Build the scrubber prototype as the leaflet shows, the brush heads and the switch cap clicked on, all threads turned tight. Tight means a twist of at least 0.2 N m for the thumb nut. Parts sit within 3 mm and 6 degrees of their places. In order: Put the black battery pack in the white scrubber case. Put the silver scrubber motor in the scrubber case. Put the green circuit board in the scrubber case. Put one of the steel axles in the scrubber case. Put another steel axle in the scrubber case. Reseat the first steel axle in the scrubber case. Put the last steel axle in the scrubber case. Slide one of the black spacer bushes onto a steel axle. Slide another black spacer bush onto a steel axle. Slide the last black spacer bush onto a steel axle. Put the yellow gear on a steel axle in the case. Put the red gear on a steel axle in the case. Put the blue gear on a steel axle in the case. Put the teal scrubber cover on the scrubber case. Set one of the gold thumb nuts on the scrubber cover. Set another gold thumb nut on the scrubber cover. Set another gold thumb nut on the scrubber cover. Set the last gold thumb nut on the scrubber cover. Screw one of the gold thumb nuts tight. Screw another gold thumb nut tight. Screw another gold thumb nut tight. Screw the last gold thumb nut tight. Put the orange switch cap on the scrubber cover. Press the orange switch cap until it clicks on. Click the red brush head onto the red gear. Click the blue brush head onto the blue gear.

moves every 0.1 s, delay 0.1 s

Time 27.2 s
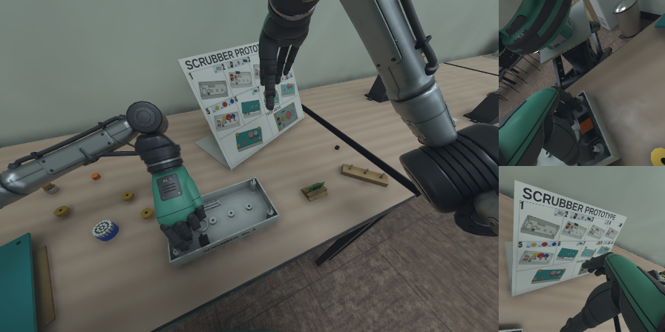C546 R511532337500600501501499600096t515488623i521606624m504606625r487607622l472604602e571539286 L466583287500600500460500591039t515490624i515415625m506456574r490459565l479461558e394550264 E500526

L484464505500494500500r500501501
L468469509500488500500
L452481514500482500500
L442493516500478500500
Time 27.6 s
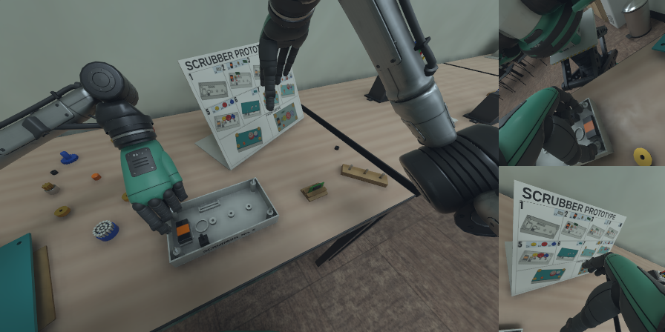C546 R511532337499600501501499600096t515488623i521606624m504606625r487607622l472604602e571539286 L457570290500600500449500586038t515490624i515417625m506456574r490460566l478461560e390544262 E500526

L438499517500477500500
L437500518500477500500e479486464
L438500519500477501500e484485469
L438500519500477501500
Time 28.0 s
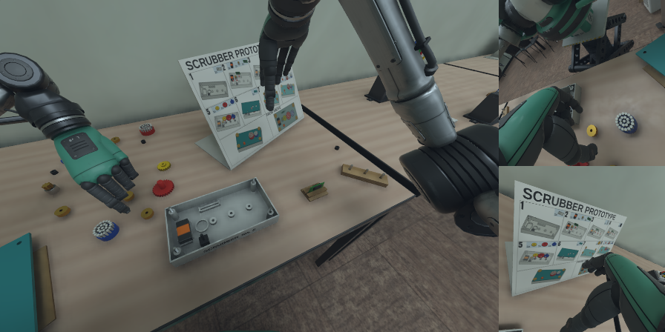C546 R511532337499600501501499600096t515488623i521606624m504606625r487607622l472604602e571539286 L431569298501600500423501564038t515490624i515417625m506456574r490460566l478461560e380539246 E500526

L438499518500477501500
L437500518500477501500
L437500518500476501500
L437500519500476501500
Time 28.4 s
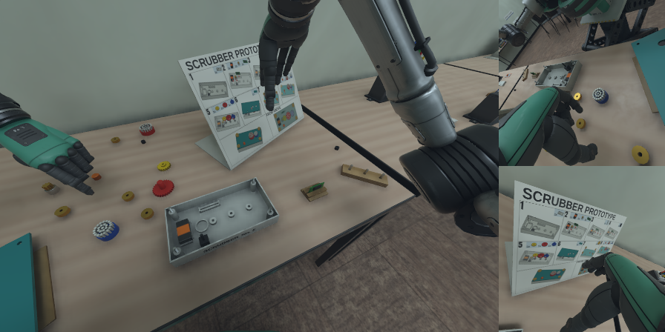C546 R511532337499600501501499600096t515488623i521606624m504606625r487607622l472604602e571539286 L405569306501600500406501535038t515490624i515417625m506456574r490460566l478461560e376535238 E500526

L438500519501477501500
L440501518501478501500
L448508516500481501500
L459515513500485501500
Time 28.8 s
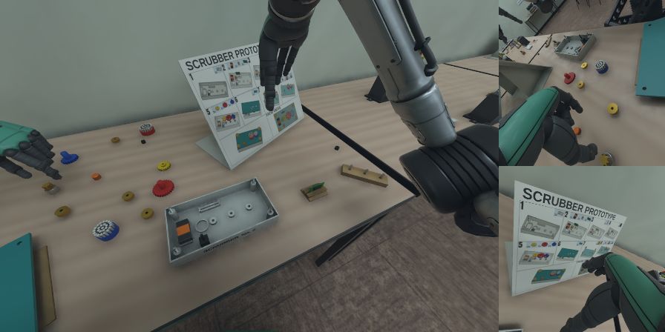C546 R511532337499600501501499600096t515488623i521606624m504606625r487607622l472604602e571539286 L379570313501600500400501502038t515490624i515417625m506456574r490460566l478461560e377535239 E500526

L478519508500491501500
L493519503
L501514501
L501508501
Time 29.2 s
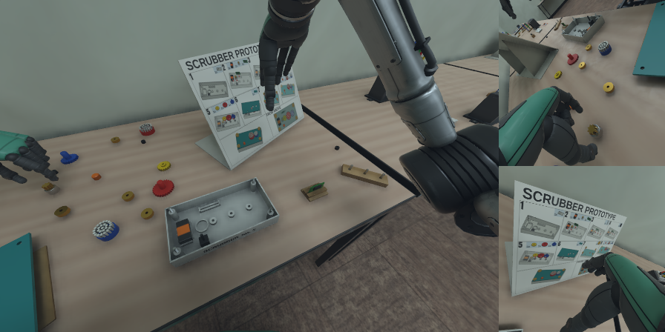C546 R511532337500600501501499600096t515488623i521606624m504606625r487607622l472604602e571539286 L370577315501600499400501491038t515490624i515417625m506456574r490460566l478461560e378537243 E500526

L501504501e500497497
hold
hold
hold
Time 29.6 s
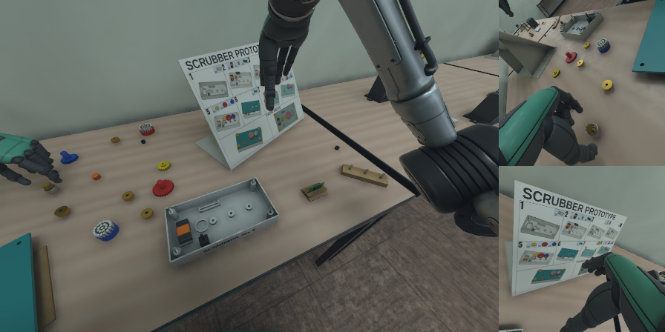C546 R511532337500600501501499600096t515488623i521606624m504606625r487607622l472604602e571539286 L370579316500600500400500491038t515490624i515417625m506456574r490460566l478461560e378537242 E500526

L499507499t500497500i500503500
L498513499t500495500i500505500
L499515499t500495500i500505500
L500513499t500496500i500505500
